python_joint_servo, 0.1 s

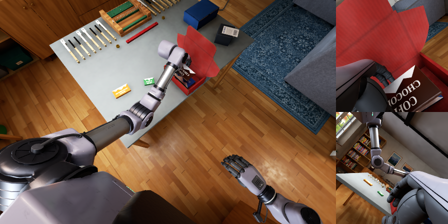R joints -29 72 125 145 -40 -96, 302 -215 922, 16 62 -77, 19 74 64, 26, tips 15 26 125, 22 67 125, 5 67 125, -13 68 121, -33 69 109. L joints 37 -2 74 9 -75 -15, 669 225 875, -1 -1 -100, -96 27 0, 71, tips 15 -3 124, 24 -89 125, 5 -89 125, -12 -42 56, -28 -40 52. Torso joints 598. Base. Camera 204 28 1523, 26 17 -95, 55 -84 0
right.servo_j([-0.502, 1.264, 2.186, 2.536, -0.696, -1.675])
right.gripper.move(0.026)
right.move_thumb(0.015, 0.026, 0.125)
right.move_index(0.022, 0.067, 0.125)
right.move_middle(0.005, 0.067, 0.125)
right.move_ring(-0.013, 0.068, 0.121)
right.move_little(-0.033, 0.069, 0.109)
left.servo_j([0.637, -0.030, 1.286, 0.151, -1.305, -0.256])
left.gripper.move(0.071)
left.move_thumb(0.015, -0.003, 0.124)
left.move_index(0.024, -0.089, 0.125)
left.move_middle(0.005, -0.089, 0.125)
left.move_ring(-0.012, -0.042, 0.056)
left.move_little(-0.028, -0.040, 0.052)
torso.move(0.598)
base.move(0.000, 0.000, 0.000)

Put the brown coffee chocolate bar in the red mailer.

right.servo_j([-0.501, 1.260, 2.187, 2.532, -0.697, -1.671])
right.move_index(0.022, 0.068, 0.125)
right.move_middle(0.005, 0.068, 0.125)
right.move_little(-0.032, 0.069, 0.110)
left.servo_j([0.652, -0.050, 1.252, 0.135, -1.282, -0.265])
left.gripper.move(0.056)
left.move_thumb(0.016, -0.013, 0.124)
left.move_index(0.024, -0.084, 0.125)
left.move_middle(0.005, -0.084, 0.125)
left.move_little(-0.027, -0.040, 0.051)
